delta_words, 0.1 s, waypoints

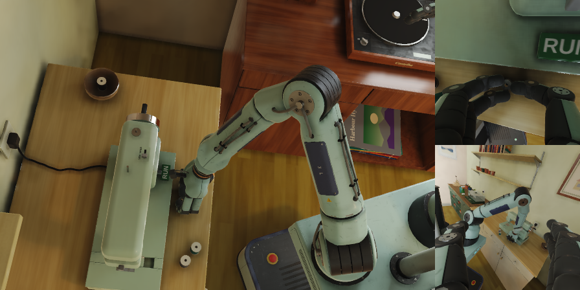R 648 837 657, -77 21 -60, -63 -19 75, 152, tips 0 -92 177, 15 90 178, -15 90 178. L 107 1420 440, -22 96 -19, -11 17 98, 5, tips 0 17 159, 15 -15 162, -15 -6 158. Camera 1429, 14 91 40, 99 -15 0

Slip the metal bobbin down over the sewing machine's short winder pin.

R right 0 L right 25 near 6 ccw 3 close 5t500495497i500509495m500499500
